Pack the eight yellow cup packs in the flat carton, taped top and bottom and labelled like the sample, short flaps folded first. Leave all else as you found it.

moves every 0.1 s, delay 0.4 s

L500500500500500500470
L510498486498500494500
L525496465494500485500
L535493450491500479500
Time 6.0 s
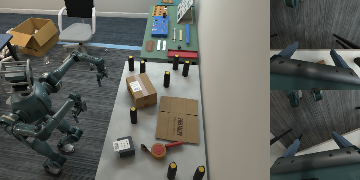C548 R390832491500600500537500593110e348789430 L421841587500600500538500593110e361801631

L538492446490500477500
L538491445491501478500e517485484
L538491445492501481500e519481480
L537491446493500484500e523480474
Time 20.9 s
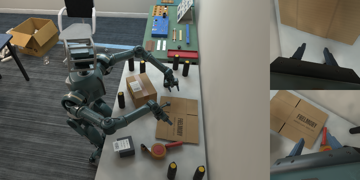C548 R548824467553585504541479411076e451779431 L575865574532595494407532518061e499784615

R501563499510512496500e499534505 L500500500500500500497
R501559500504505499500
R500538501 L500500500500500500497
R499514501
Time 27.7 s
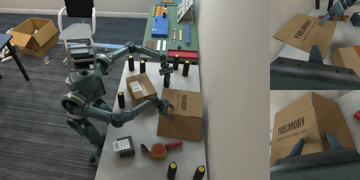C548 R560842501569572504482522404076e462794454 L559826561519561423403521493000e483789639

hold
hold
hold
L500500500
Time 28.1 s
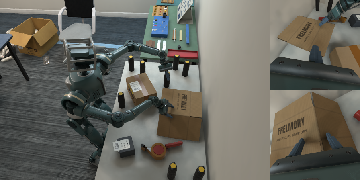C548 R560842501569572504482522404076e462794454 L558818565519560423403521493000e481787641

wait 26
R500499498
R498488488
R496475475
R493466460
R490463451
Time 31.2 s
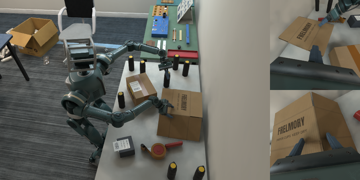C548 R560842501569573504482522404076e462794454 L557817565518561423402521493000e480786642

R489461446
R490461452
R494474470
R498490489
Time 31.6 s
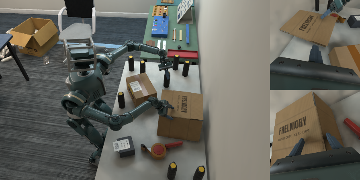C548 R558832488569573503482522404076e460790446 L557817565518560422402521493000e480786642

hold
hold
hold
hold
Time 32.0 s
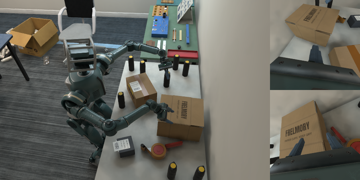C548 R555819472569573504482522404076e452784432 L557817565518561423402521493000e480786642

hold
hold
hold
hold
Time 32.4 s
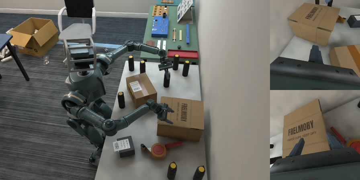C548 R555819472569573504482522404076e452784432 L557817565518561423402521493000e480786642

hold
B500499501
B500496507
B500489519
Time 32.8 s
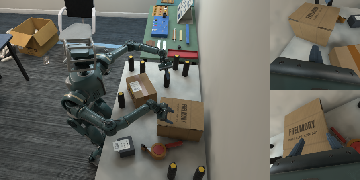C548 R555819472569573504482522404076e452784432 L557817565518561423402521493000e480786642

B500480533
B500473545
B501469552
B501467555
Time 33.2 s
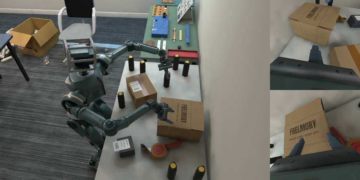C548 R556819473568573504483522404076e453784432 L557817567519561423403521492000e479786642

B501468555
B501471550
B501476541
B500483528
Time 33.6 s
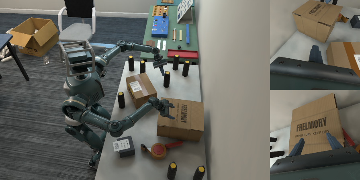C548 R559819484567573513496522403076e461784430 L548817577529561426404521479000e463786641

B500492514
hold
hold
hold
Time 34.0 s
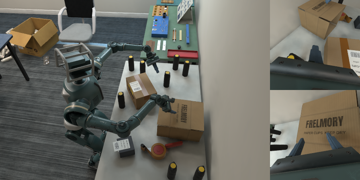C548 R561819494565573522508522403076e472784429 L538817585538561430408521468000e444786638

hold
hold
hold
R484491481501505503460 L501480499514503488540
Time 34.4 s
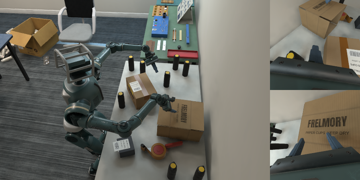C548 R561819497565573523510522403076e474784429 L536818587540561431409521465000e440786637

R467482462503510505460 L502463498529507476540
R458476451504512506460 L502465491536510469540
R458478452503512506460 L502485485536512468540
R459479453503512507460 L502498481535514467534
R458478453503512507460 L501498480534515467500
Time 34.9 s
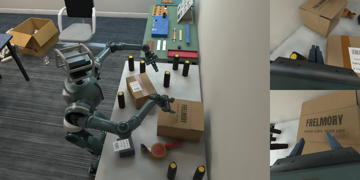C548 R557817492564574521505523403069e473783426 L537813586545564438411535472007e440785638

R457478452503512507462 L501496478533516467500
R458478453503512507500e466489467 L501496478532517467500
R459478453502512506500e464487470 L501497478532518467500
R458477453502513506500 L500496477532519466500
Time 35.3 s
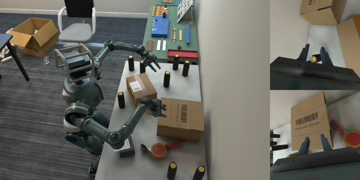C548 R540808472560578514486528405033e463779407 L537806580566564461436575516043e437782639

R458478453502513506500 L499495475531520467500
R458478452502513506500 L499495475531521467500e502504499
R458478452502513505500 L498495475531522467500
R458478453502513505500 L497495474530522467500
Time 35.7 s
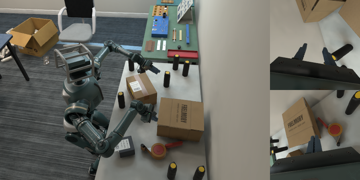C548 R523799452556583507468530410000e449775393 L537805570584544468484576563054e436784639

R458478453502513506500 L496496473529523467500
R461479456502513505500 L496497473529523466500
R474486471501508503500 L495497474530523466500
R490495489500503502500 L494498474529523467500
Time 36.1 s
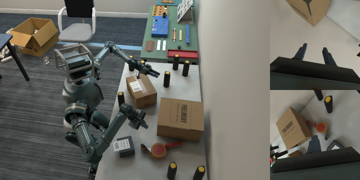C548 R506789433550586500450530419000e433773384 L536803559587520455537536586054e437786639

L494499474528524467500
L493501474528524467500
L492501474528524466500
L492501474528525466500
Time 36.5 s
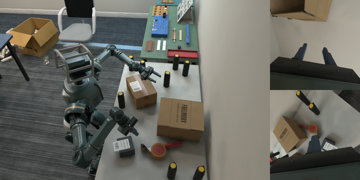C548 R493782418546589496438529427000e420774379 L534801548573504432567476570054e439793637

R500500500 L492503475528525467500
L492503476527525467500
L492504477527525467500
L493504477527525467500
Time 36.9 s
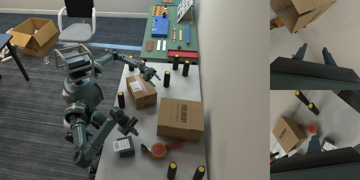C548 R493783418545589495437528427000e421774379 L531802537547507412559424526054e445802632

L494505478527525466500e527481479
L495505479527524466500e526479478
L496505480527524466500
L496505480528523466500
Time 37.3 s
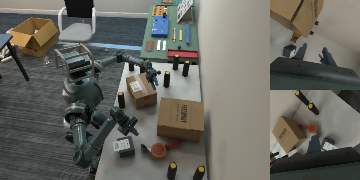C548 R493783418545589495437528427000e421774379 L528803528521527406517404476054e456803625

L497505480528523466500
L498504480528522465500
L500503480528521465500
L501502481527520464500
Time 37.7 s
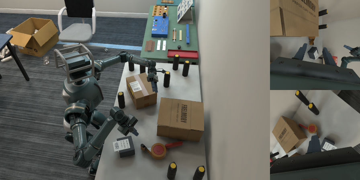C548 R493783418545589495437528427000e421774379 L527806519509555417459426446054e467795615

L502502481527519464500
L503502481528518463500
L504502482528517462500
L504504484527516462500
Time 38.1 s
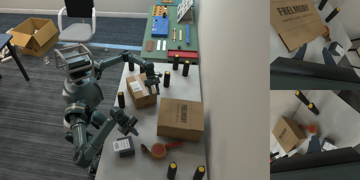C548 R493783418545589495437528427000e421774379 L526807511521578440417482447054e474786606

L505511490526514461500
L505519495524512462500
L504536499518509471500
L502548500511505481500e504522493
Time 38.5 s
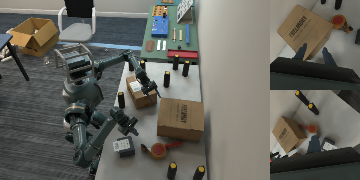C548 R493783418545589495437528427000e421774379 L528808504551578464414545477054e478777596

Re498500499 L501536501505502491500
L500514499
hold
hold
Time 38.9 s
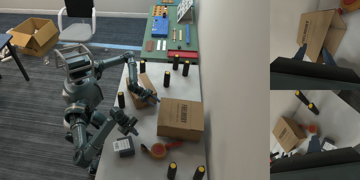C548 R493783418545589495437528427000e421774379 L529819502578557474443582509054e480777591

hold
hold
L501499501
hold
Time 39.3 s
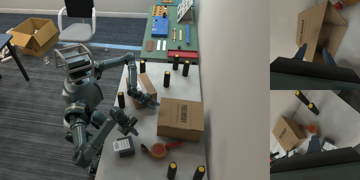C548 R493783418545589495437528427000e421774379 L529826502581554475447584511054e481780589

L501499501
hold
hold
hold
L511507496
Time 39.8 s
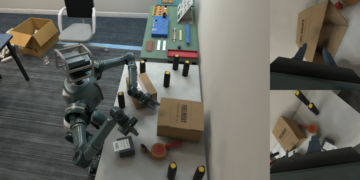C548 R493783418545589495437528427000e421774379 L530826502580554475447584511054e481780589

L522515492
L528519491
L526516491500500500468
L522503493
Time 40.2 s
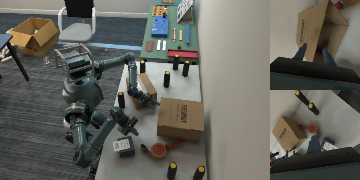C548 R493783418545589495437528427000e421774379 L530825502580554475447584511054e481780589

L517490495
L513479497
L509476498500500499465
L505482499
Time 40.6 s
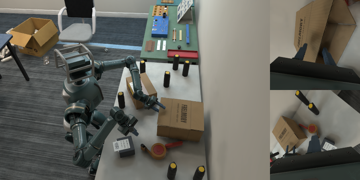C548 R493783418545589495437528427000e421774379 L541832498580554475447584511048e482785585

hold
hold
hold
L500505501
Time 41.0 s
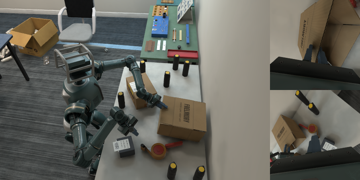C548 R493783418545589495437528427000e421774379 L546824497581553475448585511015e483781582

L501502500500499503500
L504482497500495503500
L508458493500491503500
L508442489501488504500
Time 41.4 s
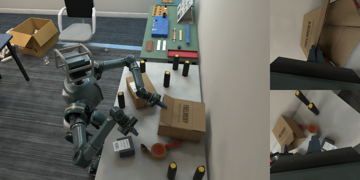C548 R493782418545589495437528427000e421774379 L546822497582551474450586511004e483781583

L506442488500487506500
L502443489500485507500
L498446492500484507500
L492454495499483507500
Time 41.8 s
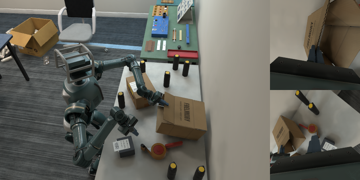C548 R493783418545589495437528427000e421774379 L548811495583553482447585507003e483776579

L488464499498483507500
L489475503497485510500
L491483505496488513500
L493491507495491515500
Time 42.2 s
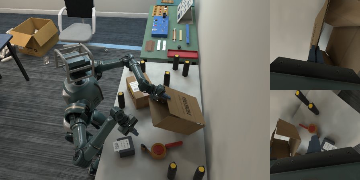C548 R493783418545589495437528427000e421774379 L549789491578563500438578494003e481763563

L494495507495492515500
L495497509495491515500
L494500509494491515500
L494504511493491514500
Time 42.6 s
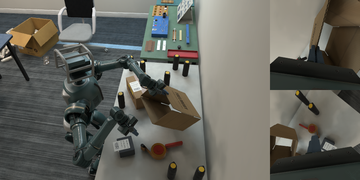C548 R493783418545589495437528427000e421774379 L544779492565575512428566477003e478756552

L494509512492491514500
L495513514492490514500
L495516515492490514500
L496520516492490514500
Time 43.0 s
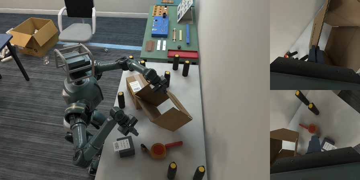C548 R493783418545589495437528427000e421774379 L542778496545589512419546463003e476755547

L497524518491490514500
L499528518490490514500
L500532517490491513500
L500536512492493510500
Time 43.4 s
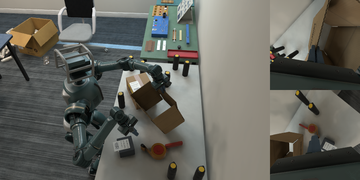C548 R493783418545589496437528427000e421774379 L539784501525597506419524447003e477758548

L500536508495495506500
L500524504
hold
hold
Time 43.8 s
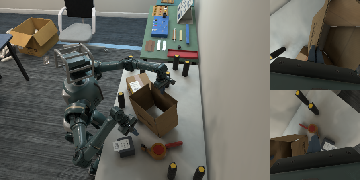C548 R493783418545589496437528427000e421774379 L539796509506600495425501434003e481765557

hold
L501501500500500500500
hold
hold
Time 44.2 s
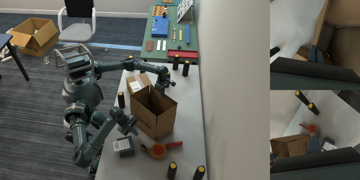C548 R493782418545589496437528427000e421774379 L539804510503600491427496432003e483771562

hold
L500500500500500500500
hold
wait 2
R503500502 L500500500500500500521
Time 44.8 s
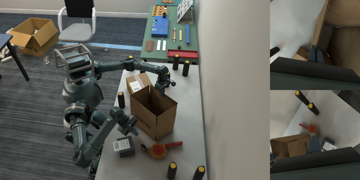C548 R493783418545589495437528427000e421774379 L539804510502600490427495432003e483771562

R519502515
R537505530 L500497500501500500534
R548506539 L501480501501500499500
R549506540 L498463502501498499540
R548506539 L486462505501488501540
R548506539 L476475508501476503540e497485522
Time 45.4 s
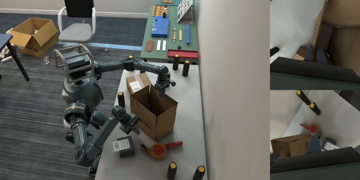C548 R498783422545589496437528427000e424773380 L539803510502600490427495432020e483771562

R549506539 L474489509501464503540e497485531
R549505539 L476496508501455504540e495483527
R548505538 L477499507501451505540e495486521
R549505539 L477500507502451505532e494485518
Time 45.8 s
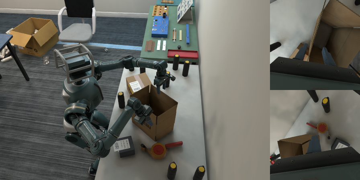C548 R518786438544590495437527427000e444769391 L535791511503600492435496424056e481765560

R549506539 L477500507502451504500e494486517
R546505536 L477499507502451503500
R529503523 L472499508502454502500
L469499509502460502500
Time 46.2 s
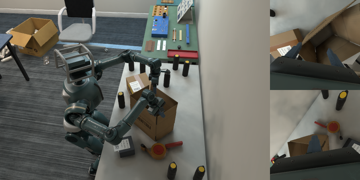C548 R538788455544590495437527427000e461767407 L525789515502600496492496400092e480758571

R502499499 L478498506502475501500
R500499499 L492499502501490501500
hold
L501501500
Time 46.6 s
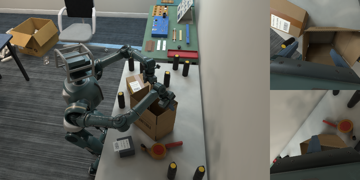C548 R553790467544590495437527427000e471765427 L516789517500600500550500413110e477754579

R501503498 L499502500
R505520493 L499511500
R509539489 L500522501
R508543491 L500529501
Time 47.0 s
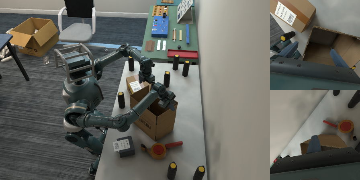C548 R553790467545589495437527427000e471765427 L511789519499600501568501427110e476752582

R501533499501500500500 L500528500
R489511511503500502500 L505516494
R480495522506500505500 L512504487
R476492527509500509500 L515500482
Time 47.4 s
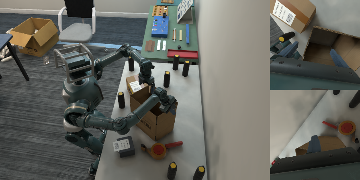C548 R555800464545589495437527427000e471769425 L511795519499600501568502426110e477754583

R477499526512500511500 L516502482
R480506522514500512500 L516505483
R484509518514500513500 L516508483
R486514516514500513500 L514509485
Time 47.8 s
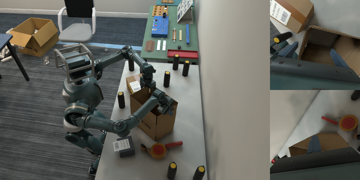C548 R550804470541591500436529429000e471773423 L514800516499600501568501426110e478758581

R488518515514499513500 L512509487
R490523512514499513500 L510510489
R493525508514499513500 L509511489
R496524504514500513500 L510516489
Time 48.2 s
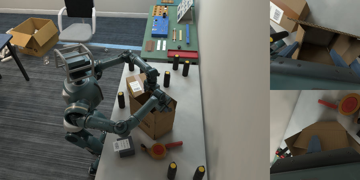C548 R543806477525595517430530435000e472775424 L520802509498600502567502426110e480759571

R499522501512500513500 L511521488
R501517500507500509500 L510526490
L508529492
L505531494
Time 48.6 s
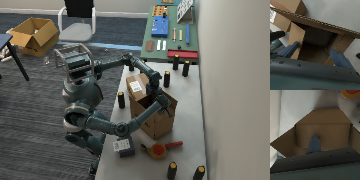C548 R539813482508593537426530440000e473782424 L523806505498600502567503426110e481761565

L503530496
L501521498
R502500499500500499520
R503481494
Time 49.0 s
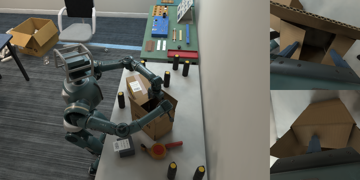C548 R538816482499589546423528443000e473785426 L526814502498600502567503426110e482766560

R504463489500501500500
R500453487501505500500
R493455487502510499500
R483463486504517499500
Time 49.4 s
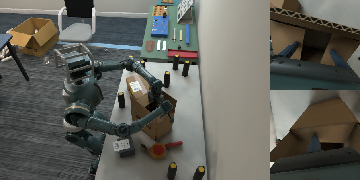C548 R539817482499589545423528443003e473786426 L527820501499600501567502426110e482769561

R473471487506524498500
R466477487508529498500
R463478487508531498500
R460484488508530499500
